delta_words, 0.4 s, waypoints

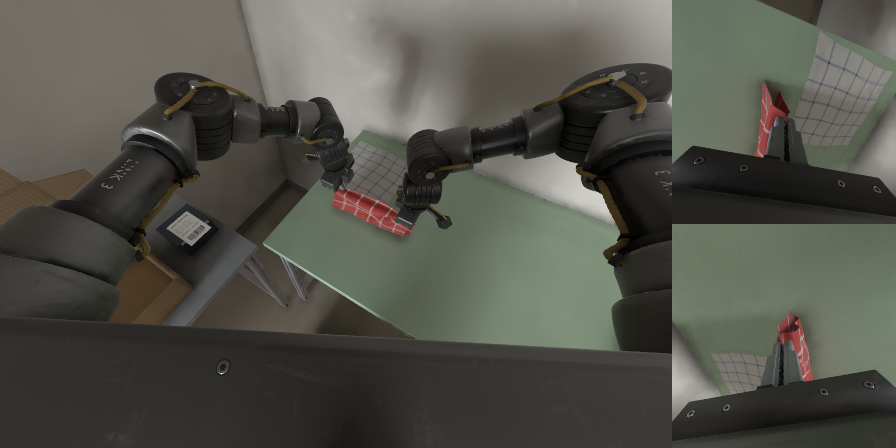R 218 587 390, 17 95 27, -51 31 -80, 3. L 20 586 516, 17 95 27, 51 -32 80, 3. Base. Head 3 58. Camera 1515, 0 85 53, 100 0 0

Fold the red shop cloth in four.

R left 30 down 28 near 45 tipaway 4 tipright 3 close 3 L left 30 down 29 near 45 tipaway 4 tipright 3 close 3 B500500500 E499500
